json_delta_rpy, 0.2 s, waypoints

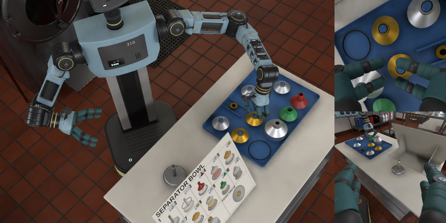R 410 -196 303, 33 87 -37, 94 -34 3, 112, tips 19 -66 131, 19 66 131, -19 66 131, -19 -66 131. L 458 444 93, 16 -27 -95, -98 -11 -14, 14, tips 19 15 109, 19 -15 109, -19 -15 109, -19 15 109. Base. Camera 1326 -88 1627, -55 10 -83, 31 94 -9

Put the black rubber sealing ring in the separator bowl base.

{"right": {"position": {"x": 0.5, "y": 0.2, "z": -0.2}, "rotation": {"roll": 0.1, "pitch": 0.0, "yaw": 0.0}}, "left": {"position": {"x": 32.8, "y": -4.7, "z": -9.9}, "rotation": {"roll": 6.4, "pitch": 2.9, "yaw": -7.2}, "grip": 0.13, "thumb": {"thumb_x": 0.0, "thumb_y": 0.2, "thumb_z": 0.1}, "index": {"index_x": 0.0, "index_y": -0.2, "index_z": 0.1}, "middle": {"middle_x": 0.0, "middle_y": -0.2, "middle_z": 0.1}, "ring": {"ring_x": 0.0, "ring_y": 0.2, "ring_z": 0.1}}, "base": {"forward": 0.1, "left": -0.1, "turn_left": 0.0}}
